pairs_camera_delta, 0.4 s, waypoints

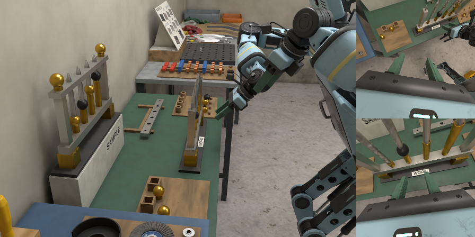R 162 -19 1353, -70 60 40, 13 -44 89, 45. L 239 -93 933, -37 63 69, 68 -32 66, 56. Base. Camera 718, 0 -90 -44

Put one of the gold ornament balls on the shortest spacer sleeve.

R: position x=+52 y=-29 z=+108 rotation rx=+0.2 ry=+0.0 rz=-0.1 grip=+3 | L: position x=+0 y=+0 z=+0 rotation rx=-0.1 ry=+0.0 rz=+0.0 | base forward=+0 left=+0 turn_left=+0.0
